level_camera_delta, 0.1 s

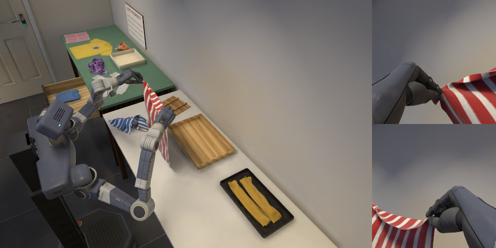R -104 833 1050, 2 43 90, 54 -76 36, 0, tips 14 41 125, 23 49 125, 4 48 126, -13 47 122, -28 49 110. L -260 833 1317, 73 57 37, -51 82 -26, 0, tips 14 -43 125, 23 -47 125, 3 -55 127, -13 -47 122, -27 -48 109. Base. Camera 2159, 0 66 75, 100 0 0

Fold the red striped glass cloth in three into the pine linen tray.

R500500500t502519493i496491496m501494497r500501500l500500500 L500500500t503479492i497509496m501510495r500500500l500500500 B500500500
